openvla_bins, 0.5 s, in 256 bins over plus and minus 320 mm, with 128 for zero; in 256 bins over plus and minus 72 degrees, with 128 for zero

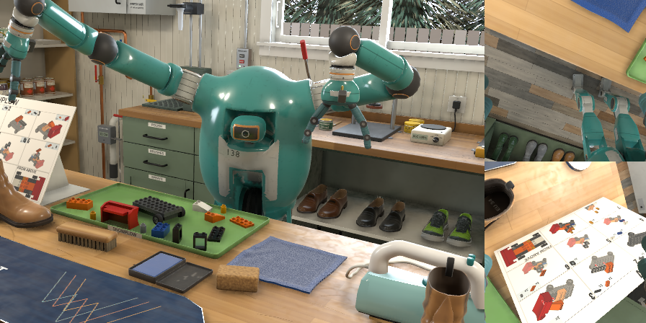R -636 -214 1435, -46 79 42, -55 -62 56, 126, tips 0 -75 146, 12 74 147, -12 74 147. L 231 -53 1313, -3 97 26, -99 -7 16, 126, tips 0 75 145, 12 -74 147, -12 -74 147. Base. Camera 541, 4 -96 -26

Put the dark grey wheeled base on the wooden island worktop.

128 128 128 128 128 128 255 128 128 128 128 128 128 128 128 128 128 128 128 128 128 128 255 128 128 128 128 128 128 128 128 128 140 158 128
